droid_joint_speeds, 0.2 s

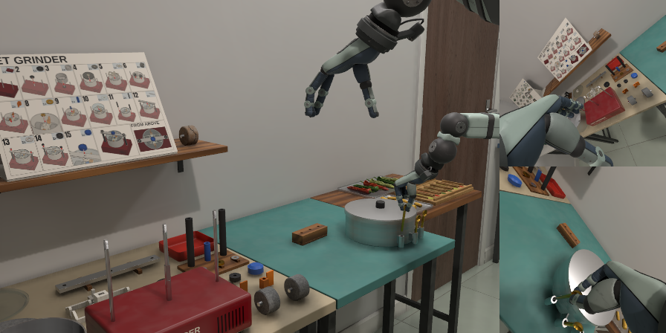R joints 123 91 60 128 70 29 -39, 406 -400 133, -1 0 -100, 95 -32 -1, 0, tips 13 30 105, 14 45 106, 5 38 54, -9 36 48. L joints 169 40 64 107 84 -31 -29, 402 210 480, 0 0 -100, -100 0 0, 81, tips 13 10 103, 18 -89 104, 3 -89 105, -11 -90 102. Torso joints 738. Base. Camera 160 973 573, 47 -85 -23, -88 -48 -2

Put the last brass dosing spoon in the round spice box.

[-0.08, 0.02, -0.09, -0.02, -0.17, 0.09, -0.09, 1.00, 0.000, 0.000, 0.000, 0.000, 0.000, 0.000, 0.000, 0.000, 0.000, 0.000, 0.000, 0.000, 0.00, 0.00, 0.00, 0.00, 0.00, 0.00, 0.00, 0.00, 0.000, 0.000, 0.000, 0.000, 0.000, 0.000, 0.000, 0.000, 0.000, 0.000, 0.000, 0.000, 0.000, 0.000, 0.000, 0.00]
